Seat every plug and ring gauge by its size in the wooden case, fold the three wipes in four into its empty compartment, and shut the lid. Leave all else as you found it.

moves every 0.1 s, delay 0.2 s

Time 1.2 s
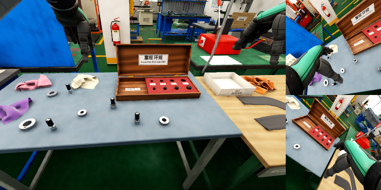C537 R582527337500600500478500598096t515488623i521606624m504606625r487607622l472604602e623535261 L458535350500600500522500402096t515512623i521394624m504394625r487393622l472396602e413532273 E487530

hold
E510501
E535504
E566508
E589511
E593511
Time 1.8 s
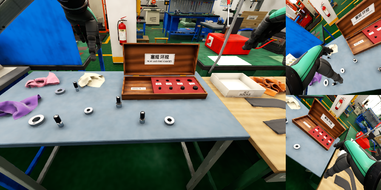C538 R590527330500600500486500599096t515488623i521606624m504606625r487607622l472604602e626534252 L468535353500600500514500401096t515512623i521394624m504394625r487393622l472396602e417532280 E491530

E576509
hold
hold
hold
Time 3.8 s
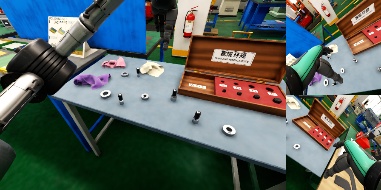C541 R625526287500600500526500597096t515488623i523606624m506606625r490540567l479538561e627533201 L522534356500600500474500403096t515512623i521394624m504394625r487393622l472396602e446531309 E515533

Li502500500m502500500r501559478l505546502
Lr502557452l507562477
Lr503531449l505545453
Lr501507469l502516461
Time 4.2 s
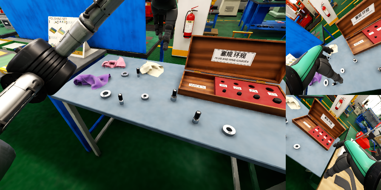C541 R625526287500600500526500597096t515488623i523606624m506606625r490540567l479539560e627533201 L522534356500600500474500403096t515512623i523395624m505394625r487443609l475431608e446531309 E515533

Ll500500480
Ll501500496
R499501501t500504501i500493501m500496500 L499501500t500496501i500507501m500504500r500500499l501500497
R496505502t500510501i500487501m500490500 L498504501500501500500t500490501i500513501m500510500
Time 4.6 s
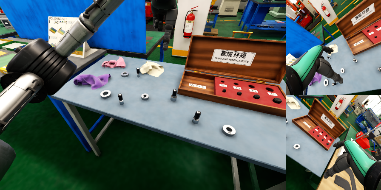C541 R625526287500600500526500597096t515488623i523606624m506606625r490540567l479539560e627533201 L522534356500600500474500403096t515512623i523394624m506394625r490460567l478461562e446531309 E515533

R491512505500501500500t500511501i500486500m500488500 L497508502500502500500t500489501i500514500m500512500
R485521510t500512500i501496500m500488500 L494515504500503500500t500487500i501511500m500512500
R480528514500502500500t500505500i501497500m500495500 L490522506500504500500t500495500i501505500m500506500
R478531516500502500500i500498500m500499500 L489527508500505500500t500495500m500505500
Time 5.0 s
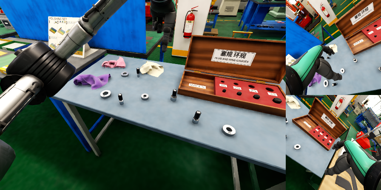C541 R623530289501600500527500596080t515499624i523591625m506595625r490540566l479539560e627533200 L521537357500600500472500404079t515501624i523409625m506405625r490460566l479461560e445532309 E515533

R477533516500502500500t500508501i500493500m500497500r500500498l500500499 L488530509500505500500t500497500i500502500m500501500
R477534516500502500500t500502500i500499500m500499500r499500500 L488531508500505500500t500489500i499505500m500504500r500499498l500499498
R477533516500502500500t500507500i500498500m500496500r500500499 L488531508500505500500t500499500i500501500m501500500r500499500l500499500
R476533516501502501500t500498500i500502500m500499500r500500501 L488531508500506500500t500501500i500498500m501502500
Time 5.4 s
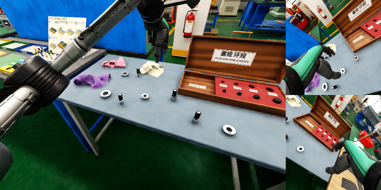C541 R613544295501600500530500596068t515506625i524587625m506590625r490540566l479539559e627534199 L516549360500600500465500406067t515494624i524414625m506411625r490460566l479461560e439540308 E515533

R476533516501502500500 L488531508500506500500m500501500r500500501
R477533516500503500500i500502500m500501500l500500501 L487530508500506500500i500499500
R477533516 L487530509500505500500e484511494
R477533516500502500500 L488531509500505500500e485510494
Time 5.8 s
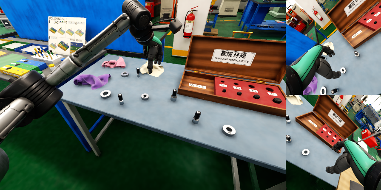C541 R603558302501600500533500595068t515505625i524589625m506589625r490540566l479539559e627540205 L511563364500600500457500410065t515493624i524413625m506413625r490459566l478460560e432548306 E515533

R477533516500502500500 L488531508500506500500
R477533516500502500500 L488530508500506500500
R477533515500502500500 L489529508500505500500
R478532515501502500500 L490527507500505500500
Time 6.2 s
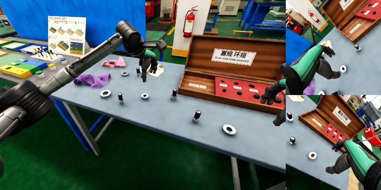C541 R593573309500600499536501593069t515505625i524589625m506589625r490540566l479539560e625550215 L506576367500600500449500414065t515493624i524413625m506413625r490459566l478460560e425553303 E515533

R481528513501502500500 L492522505500504500500
R486520509e493510512 L494514504500502500500
R492511505500501500500e496504507 L496508502500501500500
R497504502
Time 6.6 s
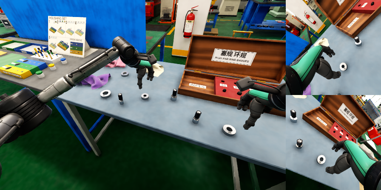C541 R584586315500600500538500592069t515505625i524589625m506589625r490540566l479539560e621559223 L502587370500600500444500417065t515493624i524413625m506413625r490459566l478460560e422557300 E515533

hold
hold
R500499500
R500500500t500502500i500495500m500496500 L500501500t500496500i500505500m500504500
R500504500m500495500 L500504500t500493500i500504500l501500499
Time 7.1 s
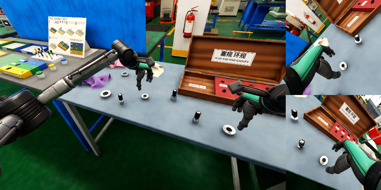C541 R583588317500600500539500592069t515505625i524589625m506589625r490540566l479539560e620560225 L501588371500600500443500418065t515493624i524413625m506413625r490459566l478460560e421558300 E515533

R499509500t500502500 L500509500t500499500i500501500m500501500l501501500
R499515500t500503500 L500516499t500497500i500502500m500502500
R499521501 L500521499500501499500t501486499i499508500m500508499r500500498l500500498
R499524500i500498500m500498500r500500499l500500499 L500524499t500498500i500501500m500501500r500501500l500500499
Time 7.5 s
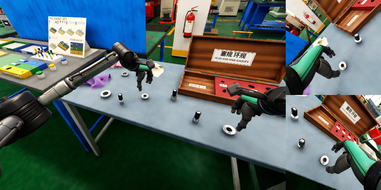C541 R582591317500600500539500592063t515507625i524584625m506585625r490540566l479539560e620561225 L501591371500600500443500418058t515489624i524416625m506416625r490459566l479461560e421559300 E515533

R498524501t500499500i500499500m501500500 L500524500500500500500t500504500m500499500r500500501l500500501
R499523501t500501500i500499500m500499500 L501523500r500500501l500500501
R499521500i500501500m500501500 L501521499
R499515500l500500501 L500515499
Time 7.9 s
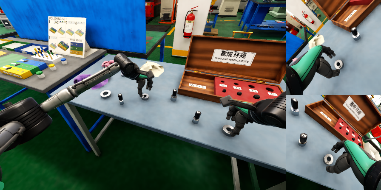C541 R582602317500600500539500592060t515508625i524583625m506584625r490540566l478539559e619564223 L501601370500600500443500418053t515487624i524418625m506418625r490460566l479461560e421562298 E515533

R499508500 L499509500
R499503500 L500503500
hold
hold
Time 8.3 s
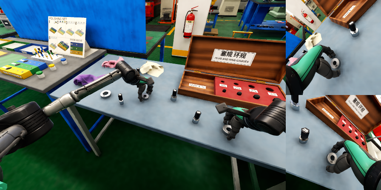C541 R582607317500600500539500592060t515509625i524584625m506584625r490540566l478539560e618566223 L501607370500600500443500418056t515489624i524418625m506418625r490460566l478461560e421565297 E515533

Ri500498500m500498500 Lt500497500i500502500m500501500
Rt500503500i500495500m500495500 Lt500494500i500505500m500505500
Ri500495500m500495500 Li500505500
Rt500503500i500495500m500495500 Lt500495500i500505500m500505500
Rt500504500i500495500m500495500 Lt500496500i500505500m500505500
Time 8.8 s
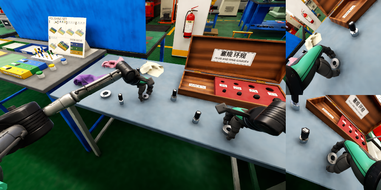C541 R582607317500600500539500592055t515511625i524581625m506581625r490540566l478539560e618566223 L502607370500600500443500418049t515485624i524421625m506421625r490460566l478461560e421565297 E515533

Ri500495500m500495500 Lt500496500i500505500m500505500
Rt500504500i500495500m500495500 Lt499496500i500505500m500505500
Rt500505500i500495500m500495500 Lt499500500i500505500m500505500
Ri500495500m500501500 Li500505500m500505500
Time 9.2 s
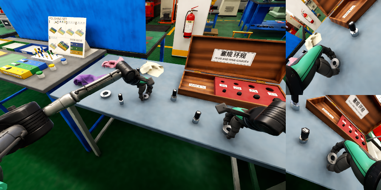C541 R582607317500600500539500592045t515515625i524575625m506575625r490540566l478539560e618566223 L502607370500600500443500418038t515481624i524427625m506427625r490460566l478461560e421565297 E515533

Rt500500499i500495500m500502500 Lt500497500i500501500m500501500
Rt500504499i500499500m500497499 Lt501487498i499503499m500502499r500500498l501500499
Rt501513498i499496499m500492498r500500498l501500498 Lt502479495i499506498m500505497r500500497l501500497
Rt501521496i499493498m500490497r500500497 Lt502479495i499509498m500508497r500500497
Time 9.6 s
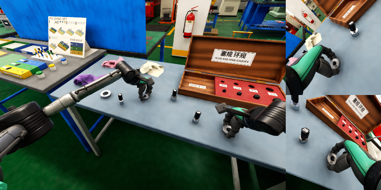C541 R582607317500600500539500592041t515516625i524570626m506575626r490540566l478539560e618566223 L502607370500600500443500418035t515481625i524431626m506430625r490460566l478461560e421565297 E515533

Rt501522495i499491497m500490497r500500497l501500497 Lt502480495i499511497m500511497r500500497l501500497
Ri499490497m500489497r500500497 Lt501481495i499512497r500500497
Rr500500497l501500498 Lr500500497l500500498
Rr500500497l501500498 Lt501480495i498511498r500500497l500500498
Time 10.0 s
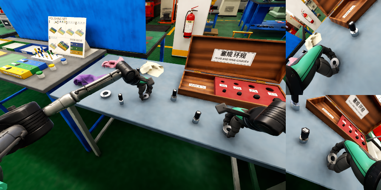C541 R582607317500600500539500592037t515520624i524570625m506572625r490540563l479539557e618566222 L502607370500600500443500418032t515477624i524430625m506430625r490460562l479461556e421565297 E515533

Rr500500497l500500498
Lr500499497l500499498
Rt502520496r500501498l500500498
R500497500 L500497500
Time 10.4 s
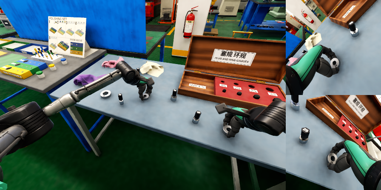C541 R582607317500600500539500592037t515520624i524570625m507572625r491540559l479539555e618566223 L502607370500600500443500418032t515478624i524431626m506431625r490460559l479461554e421565297 E515533

R500493500 L500494500r500499499l500499499
R500486499r499501499l500501498 L500486500
R500479499 L499479499
R499474499 L499474499r499499499l500499499e497489504
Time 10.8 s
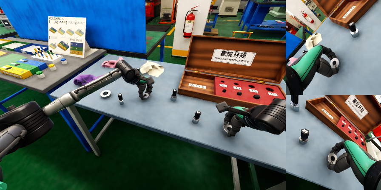C541 R582606317500600500539500592037t515519624i524570625m507572625r491541558l479540553e618566223 L502606370500600500443500418032t515478624i524431626m506431625r490459557l478459552e421565297 E515533

R498473500r500501499l500501499 L499473499e497488504
R492474504500499500500 L494473497500499500500
R485475508500498500500 L487474494500497500500
R476477511500496499500e491499527 L478476491500496500500
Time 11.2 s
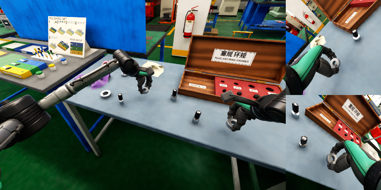C541 R581595317500600500539500592037t515519624i524570625m507572625r490542556l478541551e619564224 L501595370500600500443500418032t515478624i524431626m506431625r490458556l478458551e420561298 E515533

R469478514500495499500 L472476489500495500500
R466479516500495500500 L468476488500494500500
R466479517500496500500 L468476487499494500500
R467480516501496500500 L469477487499494500500
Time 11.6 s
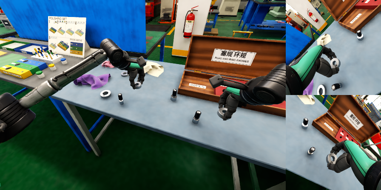C541 R570585323500600500533500594037t515519624i524570625m507572625r490542556l478541551e615563236 L491584366500600501449501414032t515478624i524431626m506431625r490458556l478458551e413557296 E515533

R469481515501496500500 L471478488499495500500
R476485511500496500500 L478483490500496500500
R484490507 L486488494500497500500
R492495503 L493494497
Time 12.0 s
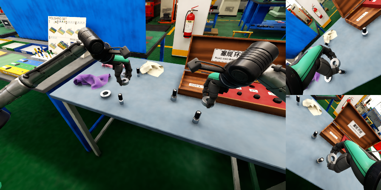C541 R556577330500600500527500596037t515519624i524570625m507572625r490542556l478541551e606563250 L478575361501600500456501410032t515478624i524431626m506431625r490458556l478458551e402553290 E515533

hold
hold
hold
hold
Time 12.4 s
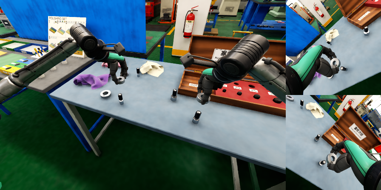C541 R553576331500600500526500597037t515519624i524570625m507572625r490542556l478541551e603562254 L475573360501600500458500409032t515478624i524431626m506431625r490458556l478458551e399551288 E515533

B501499500
B505495498
B511489495
B518482492
B524476490
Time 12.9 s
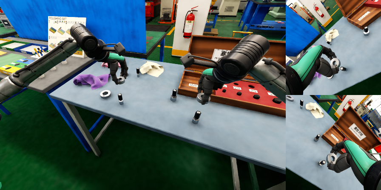C541 R553575331501600500526500597037t515519624i524570625m507572625r490542556l478541551e604562254 L475573360501600500458501409032t515478624i524431626m506431625r490458556l478458551e400551289 E515533

B528471488
B532468486
B534465485
B536464484
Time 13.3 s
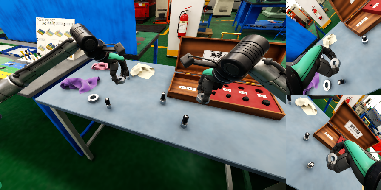C541 R553576331500600500526500597037t515519624i524570625m507572625r490542556l478541551e603562254 L475573360501600500458500409032t515478624i524431626m506431625r490458556l478458551e400551288 E515533

B536463484
B535464484
Rt503521495i498491498m499489496r500501499 L500499499 B533466485
B530470487
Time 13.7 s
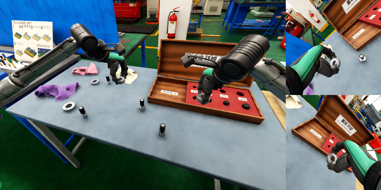C541 R553576331500600500526500597037t515519624i524570625m507572625r490542556l478541551e603562254 L475573360501600500458500409032t515478624i524431626m506431625r490458556l478458551e400551288 E515533

B525475489
B520481492
B514486494
B507492497
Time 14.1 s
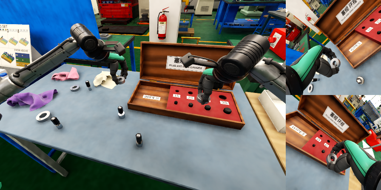C541 R553576331500600500526500597037t517519624i523570625m506571625r490543556l478541551e603562253 L475573360500600500458500409032t515478624i524431626m506431625r490458556l478458551e399551288 E515533

Rt500521496
hold
hold
hold
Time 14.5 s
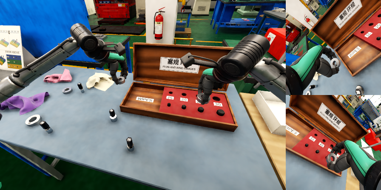C541 R553576331500600500526500597037t517519624i523570625m506571625r490543556l478541551e603562253 L475573360500600500458500409032t515478624i524431626m506431625r490458556l478458551e399551288 E515533

hold
hold
hold
hold
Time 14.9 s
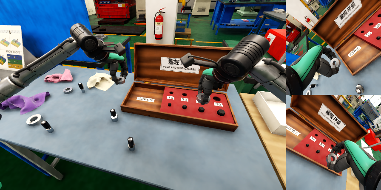C541 R553576331500600500526500597037t516519625i523570625m506572625r490543556l478541551e603562254 L475573360500600500458500409032t515478624i524431626m506431625r490458556l478458551e400551288 E515533

hold
Rt500521495
E492500
E471500
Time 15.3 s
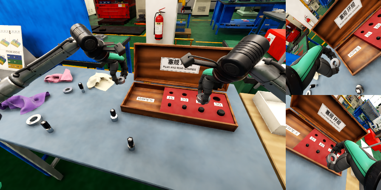C541 R553576331500600500526500597037t516519625i523570625m506572625r490543556l478541551e603562254 L475573360501600500458500409032t515478624i524431626m506431625r490458556l478458551e400551289 E515533

E449500
E440500
E453500
hold
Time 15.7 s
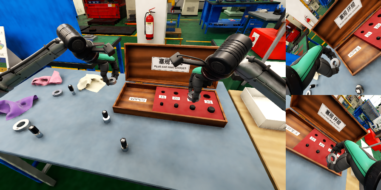C541 R543575336500600500517500599037t516519625i523570625m506572625r490543556l478541551e600562263 L462573357500600500466500406032t515478624i524431626m506431625r490458556l478458551e394551279 E509533

hold
hold
hold
hold
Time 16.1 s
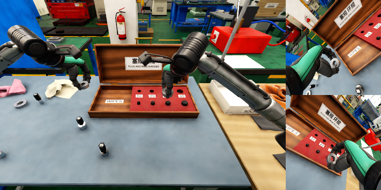C541 R524575341500600500501500600037t516519625i523570625m506572625r490543556l478541551e592562278 L442573349500600500482500402032t515478624i524431626m506431625r490458556l478458551e387551261 E500533

hold
R498500501t499521495i500491498
R495503503
R491506506
R487509509
R484512511t502520495
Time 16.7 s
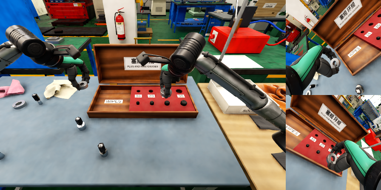C541 R523576342500600500501500600036t514519625i524570625m506572625r490543556l478541551e591562279 L441573349500600500482500402032t515478624i524431626m506431625r490458556l478458551e386551260 E500533

R482513513
R483512512
R485510511
R489507508
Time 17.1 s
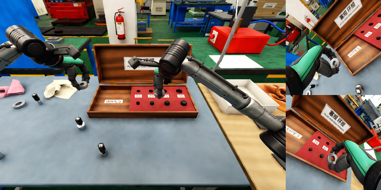C541 R516581346500600500501500600036t514519624i524570625m506572625r490543556l478541551e585564282 L441573349500600500482500402032t515478624i524431626m506431625r490458556l478458551e386551260 E500533

R493504504
R497501501
R499500500t503520495i498491498
hold
